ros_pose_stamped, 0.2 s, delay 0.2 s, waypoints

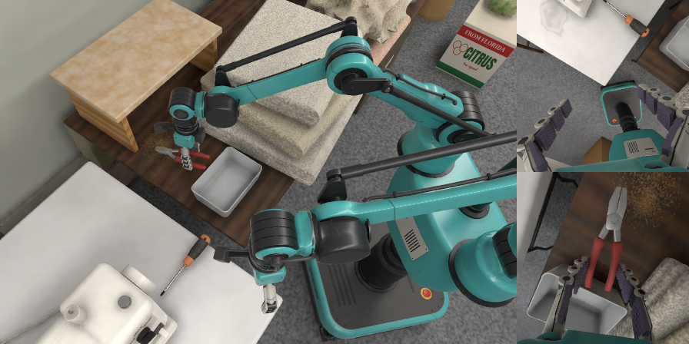R 716 -333 800, 0 0 -100, -43 -90 0, 53. L 597 119 1010, 0 0 -100, 0 -100 0, 116. Camera 691 296 1791, -15 -48 -87, -98 18 7
right_pose: {position: {x: 0.7162, y: -0.3328, z: 0.7996}, orientation: {x: -0.975, y: 0.222, z: 0.000, w: 0.001}}
right_gripper: {position: 0.0534}
left_pose: {position: {x: 0.5965, y: 0.1192, z: 1.0103}, orientation: {x: -1.000, y: 0.000, z: 0.001, w: 0.001}}
left_gripper: {position: 0.1160}

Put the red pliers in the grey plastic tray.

right_pose: {position: {x: 0.7028, y: -0.3263, z: 0.8444}, orientation: {x: -0.988, y: 0.157, z: -0.001, w: 0.001}}
right_gripper: {position: 0.0441}
left_pose: {position: {x: 0.5964, y: 0.1195, z: 1.0104}, orientation: {x: -1.000, y: 0.000, z: 0.000, w: 0.000}}
